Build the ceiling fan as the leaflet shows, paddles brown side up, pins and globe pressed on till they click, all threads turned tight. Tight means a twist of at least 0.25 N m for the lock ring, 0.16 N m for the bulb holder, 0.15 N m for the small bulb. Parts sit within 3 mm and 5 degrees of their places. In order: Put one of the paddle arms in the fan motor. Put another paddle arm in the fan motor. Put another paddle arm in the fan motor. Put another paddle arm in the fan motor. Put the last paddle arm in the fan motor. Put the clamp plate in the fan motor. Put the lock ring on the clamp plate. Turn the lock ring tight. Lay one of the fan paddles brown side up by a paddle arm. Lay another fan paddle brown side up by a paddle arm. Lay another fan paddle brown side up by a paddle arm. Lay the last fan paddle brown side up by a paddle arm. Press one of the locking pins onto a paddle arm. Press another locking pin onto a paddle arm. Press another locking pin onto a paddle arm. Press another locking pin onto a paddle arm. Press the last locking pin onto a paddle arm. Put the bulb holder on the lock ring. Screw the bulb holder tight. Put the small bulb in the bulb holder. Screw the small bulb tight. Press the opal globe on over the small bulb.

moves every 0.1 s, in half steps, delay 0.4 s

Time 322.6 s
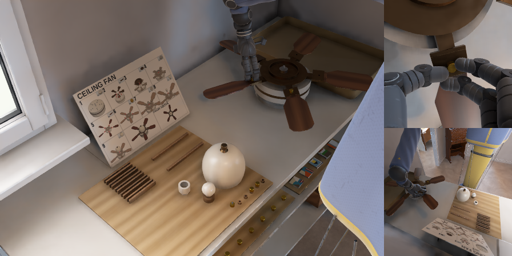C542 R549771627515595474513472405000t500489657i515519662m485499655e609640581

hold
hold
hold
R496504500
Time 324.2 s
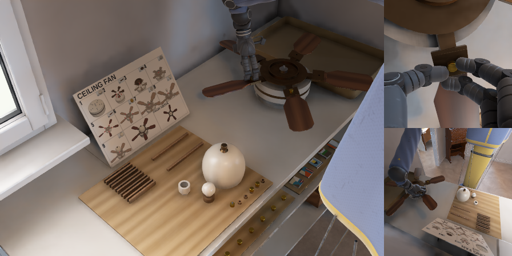C542 R549772628515595474512472405000t500489658i515521663m485500657e607640580

Rt500496501i500497499m500507502
R502494498t500497500i500494499
R500476500i500492500
R498458496t500499500i500495500
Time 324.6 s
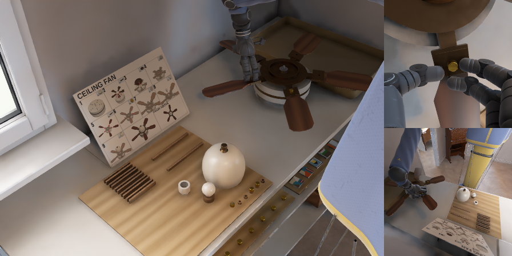C542 R548772628515596475513473405016t500481658i515527661m485513658e607640580

R495446470502502500500t500501500i500497500
R493444438504504502500e552448524
R492460414504506504500e558444523
R493482396504508504500
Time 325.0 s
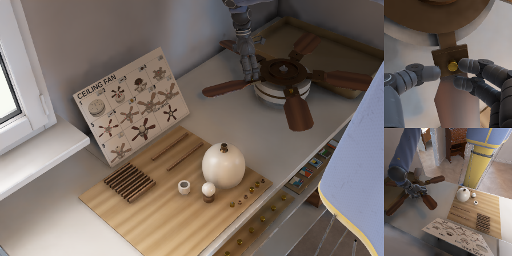C542 R548770628515596475513473405022t500477658i515523660m485519660e608639581

R492498382504508504500
R489502374506508503500
R488504367506508503500
R490500366504508504500e527514506
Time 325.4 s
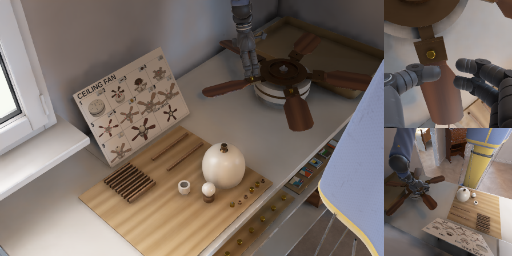C542 R547760618513597478511476403020t500478658i515520660m485520660e620627586

R490500366504510504500e514514503
R490500366506510503500e508514499
R490500366506508503500e498520498
R490502366504508504500e488522497
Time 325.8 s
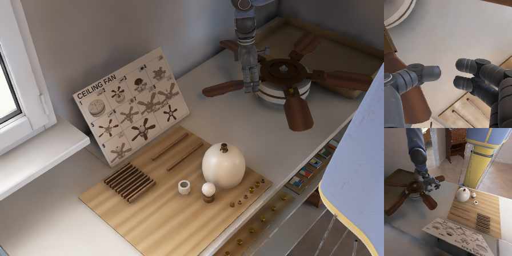C542 R545760592509598483505482402019t500478658i515520660m485520660e632627589

R490502366504508504500
R489498370506508503500
R490502366506508501500
R490502366506508501500e440524483
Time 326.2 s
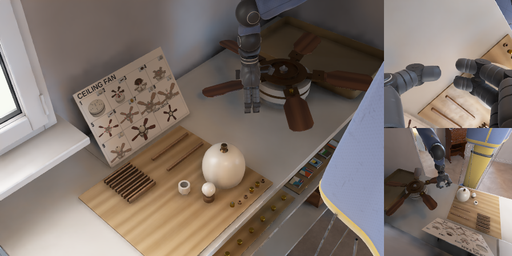C542 R543760567506599487500487401019t500478658i515520660m485520660e634629589

R491512370508508503500e428528476
R491528376508508503500e423540471
R493548392504506502500e429556466
R493564420504504500500
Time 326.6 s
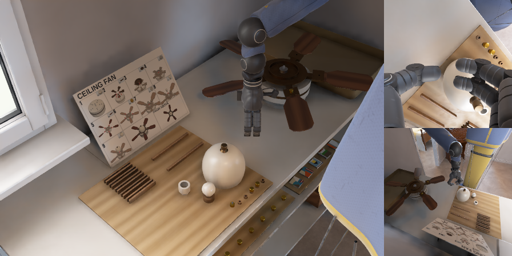C542 R540761535502600493493493400019t500478658i515520660m485520660e625634587

R497580442502504502500
R497586466
R500578482
R499558492e499538488
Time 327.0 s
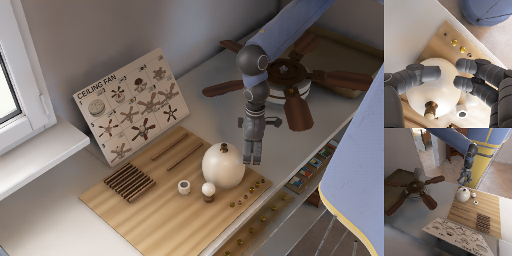C542 R539768509500600499487499401019t500478658i515520660m485520660e608642580

R500536496
R500514498
R500502498
R500496498502500500500
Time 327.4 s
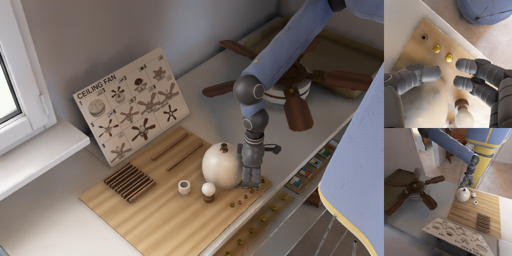C542 R538786500500600500485500401019t500478658i515520660m485520660e603657575

hold
R500498498
hold
hold
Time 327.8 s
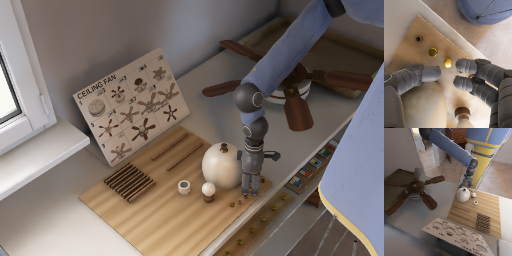C542 R538791500500600500486500401019t500478658i515520660m485520660e602660574

R498500498
hold
hold
R500498498
hold
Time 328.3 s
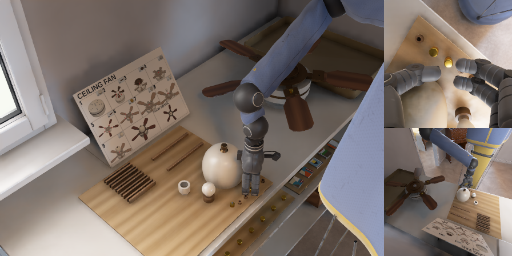C542 R538791500500600500486500401019t500478658i515520660m485520660e602659574

hold
R500508498
R500520498500502500500
R500524498
R500518498500500500500
R500508496
hold
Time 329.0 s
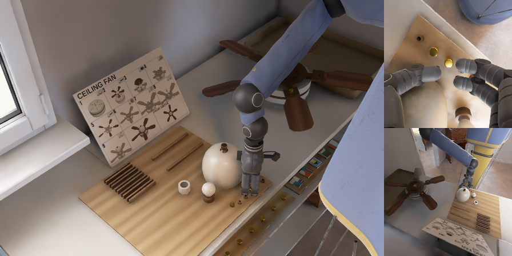C542 R538792500500600500486500401019t500478658i515520660m485520660e602660573

Rt500503500i500496500m500497500
Rt500504500i500495500m500495500
Rt500504500i500495500
Rt500504500i500495500m500495500
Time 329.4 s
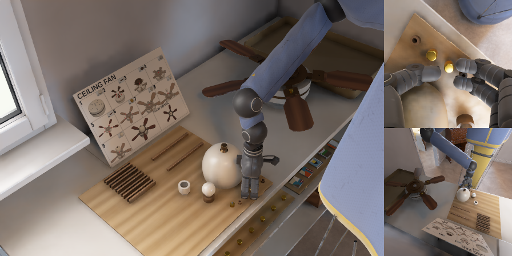C542 R538796501500600500485500401019t500478658i515520660m485520660e602663573

Rt500503500i500495500m500495500
Rt500503500i500495500m500495500
Rt500498500i500500499m500495500
Ri500500499m500495500
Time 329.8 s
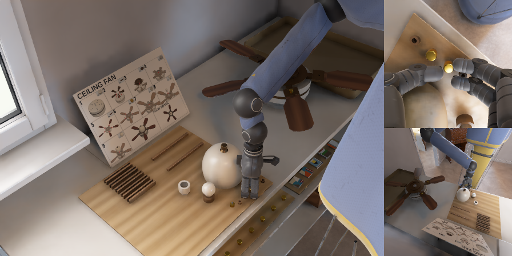C542 R538796500500600500485500401011t500482658i515516660m485515660e603663573

Rt500501499i500497499m500500499
Rt500504499i500496499m500500499
Rt500506498i500495498m500500499
Rt500503499i500496498m500501500
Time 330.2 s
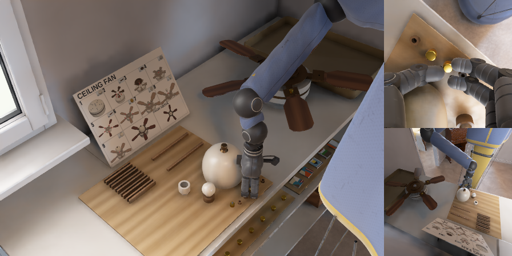C542 R538796500500600500485500401007t500483659i515514661m485510660e602663573

hold
hold
R500478498m500499500
R500454500i500495498
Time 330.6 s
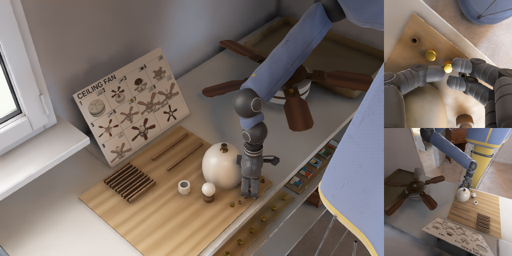C542 R538796500500600500485500401005t500484658i515514661m485509659e602663573

R507426511500502500500
R516412527502506500500e529434532
R535418553502512502500t500503498i500495497e558432539
R551438576502518502500i500494497m500499499e590442546
R562458593502520502500t500504498
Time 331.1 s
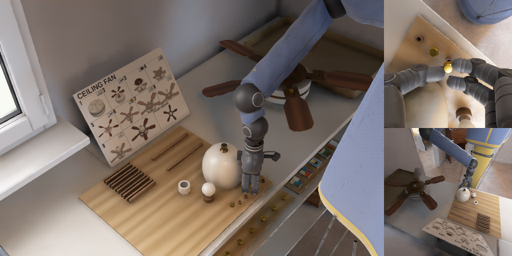C542 R538791501500600500485500401005t500484658i515514661m485509659e603660574

R565474601504522502500
R565480603504522502500t500505498i500493497m500499500
R565480601504522502500e617466524
R565480599506522501500
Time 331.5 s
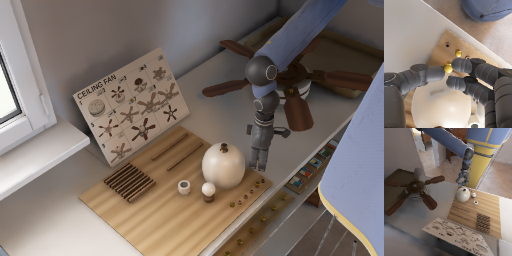C542 R547774515498600502474501403005t500484658i515514661m485508659e615647582

R565480601506522501500
R565480603506522499500
R565480601506522499500e605472503
R565480601506524501500e602472497
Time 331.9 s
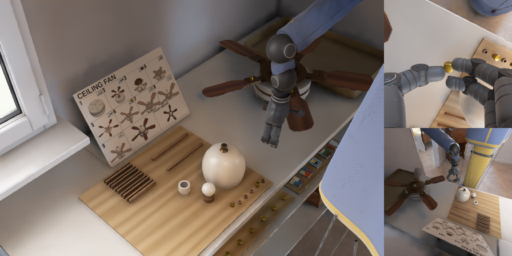C542 R561770538497600505459503409004t500484659i515514661m485507658e641640589

R565478601506524501500e600474493
R567478601506522499500e593480490
R565478601506522499500e587480488
R563480599506522499500e579484487
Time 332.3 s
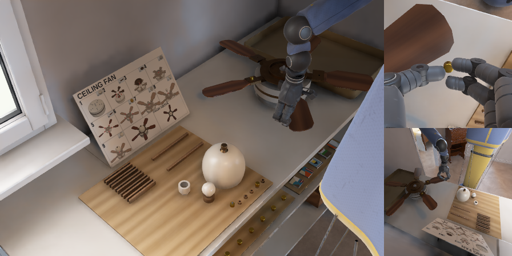C542 R576766561497600509444506417004t500484659i515514662m485507658e665634591

R565480601506522499500e575484485
R565478601506522499500e569486484
R565478601506522499500e561486485
R565480599506522499500
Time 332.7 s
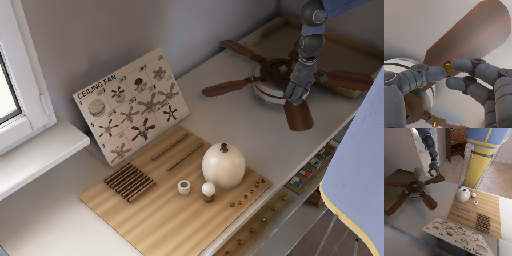C542 R591761584498599513430508429004t500484659i515514662m485507658e685628589

R563480597506522499500
R556486593506520499500
R552502584506518497500e518502494
R535520561506512497500i500492496e500506500
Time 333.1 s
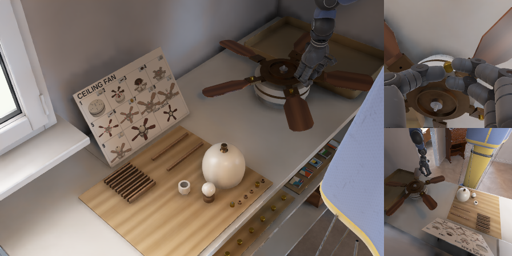C542 R605758607500599516419510442004t500484659i515514662m485507658e700625585

R519536538504508500500
R510542519
R505534510
R500516502
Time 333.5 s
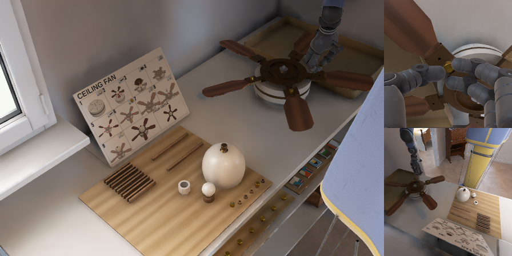C542 R618757627503598519412512454004t500484659i515514662m485507658e707624583

hold
hold
R500498496
hold
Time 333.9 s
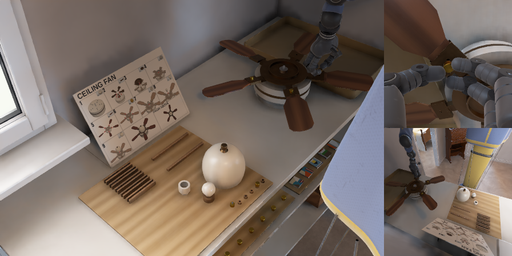C542 R620766632504598520411512457004t500484659i515514662m485507658e706628583

R500502496
R500506496500500502500
R500504496
R500498496502500502500
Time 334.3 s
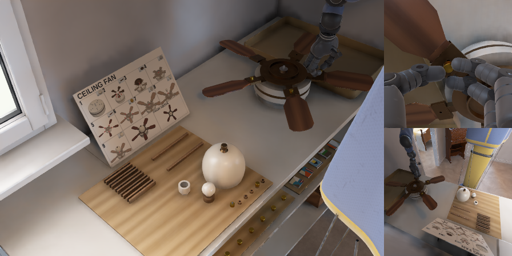C542 R620766632504598520411512457004t500484659i515514662m485507658e706628583

hold
hold
hold
hold
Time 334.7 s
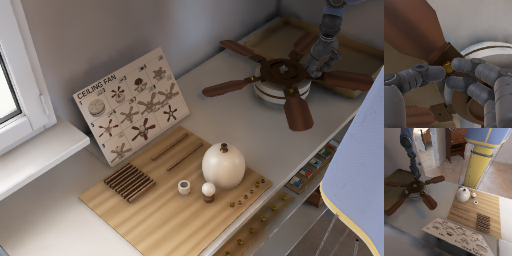C542 R620768631503598520411512457004t500484659i515514662m485507658e706629583

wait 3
R500498498
R498500500
R498504502
R500504500
hold
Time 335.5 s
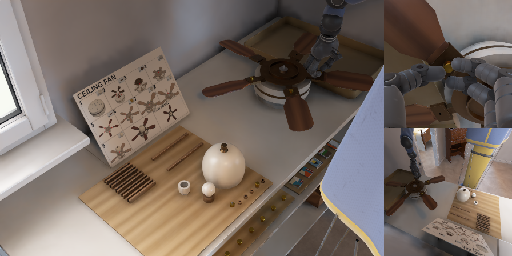C542 R620767631502598521411511457004t500484659i515514662m485507658e707629583

hold
hold
R500500498498500500500t500507497i500489494m500497499
R500502500498500502500t500510495i500486492m500495497
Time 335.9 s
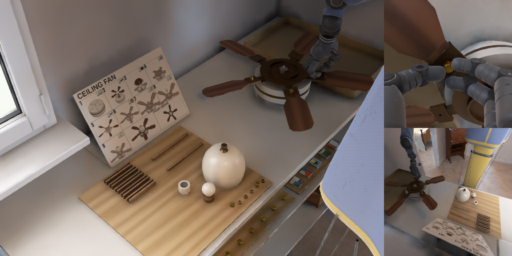C542 R620769632502598521411511457004t500484659i515514661m485507658e706630583

R502502500m500495497
R502502498t500511495i500485492m500496498
R500502498500500500500
Ri500484491
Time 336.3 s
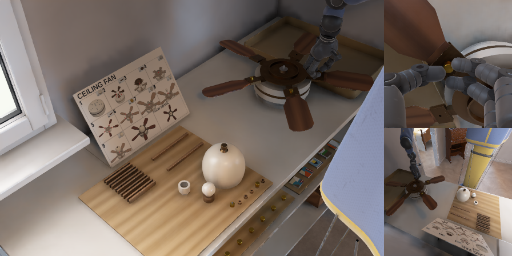C542 R620769632502598520411511456003t500485659i515514661m485506658e706630583

R500502498
hold
Rt500512493i500482489m500498499
R500504500t500517490i500478487m500494497
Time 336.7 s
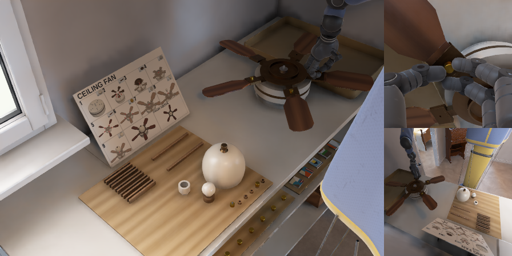C542 R620769632502598520411510456000t500486659i515515662m485501656e707630583

R500506502498500502500t500517489i500478486m500494496
R502508502t500518489i500476485m500494496
R502510502m500495497
hold
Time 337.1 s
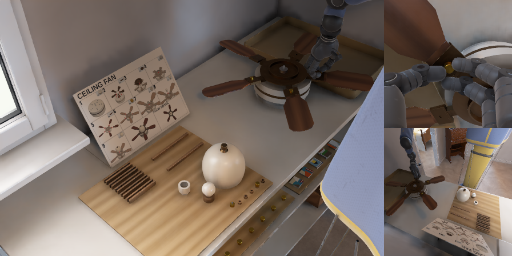C542 R620769632502598519411510456000t500486659i515515662m485501655e707630583

R500508502500500500500
hold
hold
R502508502500498504500t500522486i500472481m500492494
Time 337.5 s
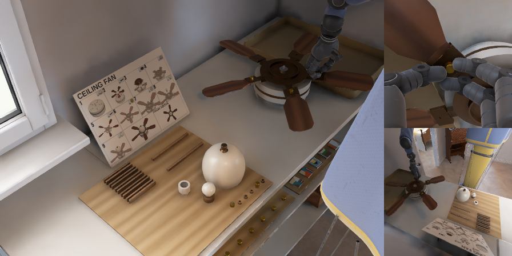C542 R621770632501598518410509456000t500486658i515516662m485499655e707630582

R502510504499498506500t500523485i500471481m500491494
R504512504499500506500i500470480
R502512504499500506500t500524483i500471484
hold
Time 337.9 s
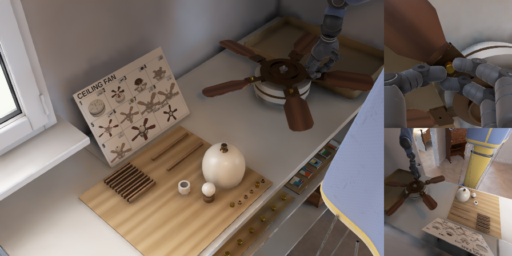C542 R620770632500598518411508456000t500486658i515516662m485499655e707631582

R500512502
Ri500470483m500490493
hold
R500508500500500500500
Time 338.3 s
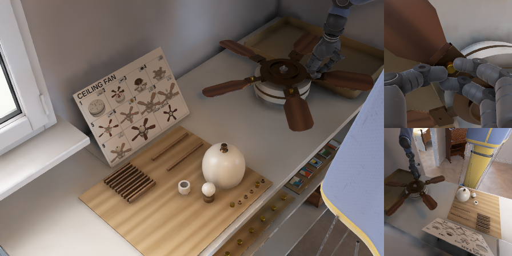C542 R621770633496599516411503455000t500488657i515517663m485498655e710631581

R500508502495498507500
R502508502491498513500e517506492
R502506502493500511500e512504495
hold
R498506500
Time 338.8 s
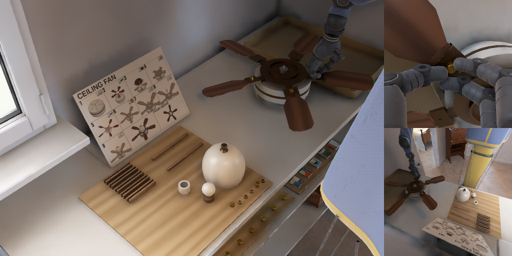C542 R621771633495599515411502455000t500488658i515517663m485498655e711631581

hold
hold
R500500498
R500496498
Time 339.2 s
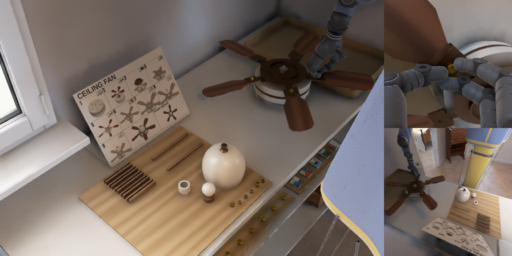C542 R621771633489599510411494454000t500488657i515518663m485498655e714631580

Ri500469481
R498496498
hold
hold
Rt500513492i500483492m500494496
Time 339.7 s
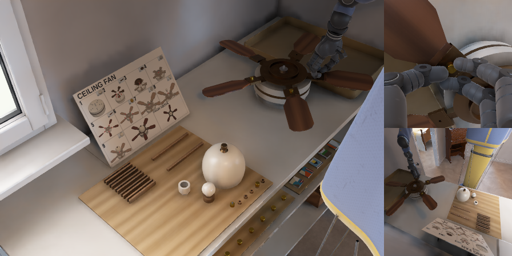C542 R621771633489599510411494454000t500489658i515518663m485498655e714631580

Rt500500499i500499500m500499500
Rt500498500i500501500m500501500
Rt500497500i500503500m500503500
Rt500496500i500504500m500504500
Rt500493500i500507499m500513501
Rt500493500i500507497m500517503
Ri500503497m500516503
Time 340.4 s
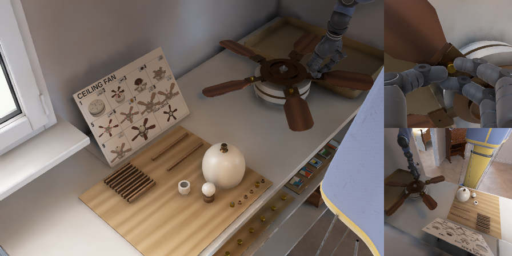C542 R621770633489599510411495454000t500487658i515518663m485499656e714631580

Rt500496501i500497498m500510503
Rt500497501i500495499
Rm500502501
Rt500498501
